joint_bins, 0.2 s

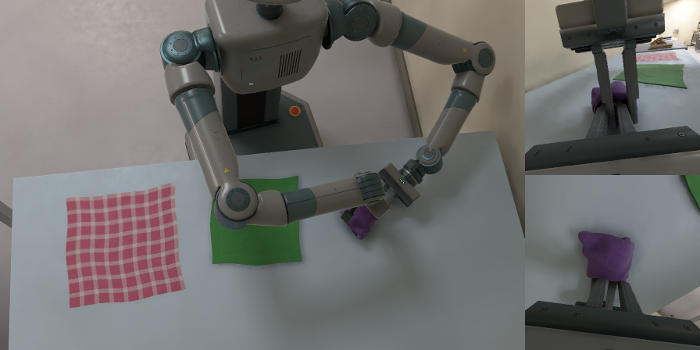R joints 90 1 -96 90 -85 70 -23, 520 185 835, -8 25 -97, -93 -36 -1, 26. L joints 36 63 -59 116 130 -22 107, 550 153 831, 35 -90 -26, -93 -36 -1, 18. Torso joints 610. Base. Camera 889 -307 2430, -32 13 -94, 29 96 3

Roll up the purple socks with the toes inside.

127 128 127 127 127 127 127 45 115 135 141 128 140 121 115 37 128 128 128 128
